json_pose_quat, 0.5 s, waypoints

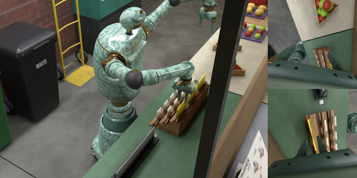R 502 -245 212, -1 0 -100, -98 17 1, 30. L 494 339 397, 0 0 -100, 78 -62 0, 110. Base. Camera 749 -1607 1297, -30 75 -60, 93 37 0
{"right": {"position": [0.502, -0.245, 0.212], "rotation": [0.004, 0.643, -0.766, 0.000], "gripper": 0.030}, "left": {"position": [0.494, 0.339, 0.397], "rotation": [0.001, 0.901, 0.433, 0.002], "gripper": 0.110}, "base": [0.000, 0.000, 0.000]}

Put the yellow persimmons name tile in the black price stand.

{"right": {"position": [0.502, -0.244, 0.177], "rotation": [-0.002, 0.639, -0.769, 0.001]}}
